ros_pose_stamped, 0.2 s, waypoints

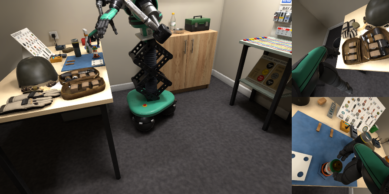R 456 -4 871, 0 1 -100, 96 -29 0, 41, tips 15 19 124, 24 75 125, 6 75 125, -10 41 65, -21 39 59. L 346 478 1031, 0 1 -100, -85 -53 -1, 96, tips 15 12 123, 21 -106 124, 4 -106 125, -12 -107 122, -28 -104 102. Base. Camera 388 1541 1207, -19 -84 -51, -97 25 -5
right_pose: {position: {x: 0.4558, y: -0.0039, z: 0.8713}, orientation: {x: -0.803, y: -0.595, z: -0.001, w: 0.002}}
right_gripper: {position: 0.0412}
right_thumb: {thumb_x: 0.0148, thumb_y: 0.0188, thumb_z: 0.1238}
right_index: {index_x: 0.0237, index_y: 0.0748, index_z: 0.1254}
right_middle: {middle_x: 0.0061, middle_y: 0.0752, middle_z: 0.1250}
right_ring: {ring_x: -0.0104, ring_y: 0.0409, ring_z: 0.0651}
right_little: {little_x: -0.0213, little_y: 0.0387, little_z: 0.0590}
left_pose: {position: {x: 0.3462, y: 0.4782, z: 1.0313}, orientation: {x: -0.874, y: 0.485, z: 0.001, w: 0.004}}
left_gripper: {position: 0.0960}
left_thumb: {thumb_x: 0.0151, thumb_y: 0.0120, thumb_z: 0.1231}
left_index: {index_x: 0.0211, index_y: -0.1057, index_z: 0.1242}
left_middle: {middle_x: 0.0040, middle_y: -0.1062, middle_z: 0.1253}
left_ring: {ring_x: -0.0125, ring_y: -0.1069, ring_z: 0.1215}
left_little: {little_x: -0.0281, little_y: -0.1044, little_z: 0.1022}
base: {forward: 0.0000, left: 0.0000, turn_left: 0.000}

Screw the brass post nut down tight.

right_pose: {position: {x: 0.4550, y: -0.0049, z: 0.8721}, orientation: {x: -0.632, y: -0.775, z: -0.003, w: 0.002}}
right_gripper: {position: 0.0418}
right_thumb: {thumb_x: 0.0149, thumb_y: 0.0188, thumb_z: 0.1239}
right_index: {index_x: 0.0237, index_y: 0.0747, index_z: 0.1254}
right_middle: {middle_x: 0.0061, middle_y: 0.0759, middle_z: 0.1251}
right_ring: {ring_x: -0.0104, ring_y: 0.0400, ring_z: 0.0657}
right_little: {little_x: -0.0214, little_y: 0.0389, little_z: 0.0586}
left_pose: {position: {x: 0.3460, y: 0.4780, z: 1.0317}, orientation: {x: -0.874, y: 0.485, z: 0.001, w: 0.005}}
base: {forward: 0.0001, left: 0.0000, turn_left: 0.000}
